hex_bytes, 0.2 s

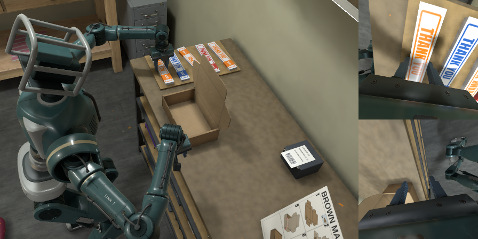R 38 1069 713, 10 97 23, -92 18 -35, 55. L -36 1188 1335, -2 100 0, 92 2 39, 44. Base. Camera 2039, 4 77 64, 100 -5 0

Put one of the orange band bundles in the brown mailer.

8008008008008008007FF7EB803672800800800A66800800800
